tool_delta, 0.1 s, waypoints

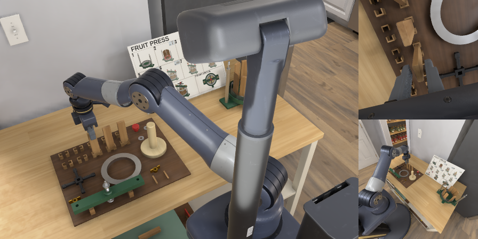R -362 917 917, -1 100 0, 46 1 -89, 24. Base. Camera 1041, -3 68 73, 100 4 0

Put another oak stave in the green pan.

R500500499500500499476 B500501500
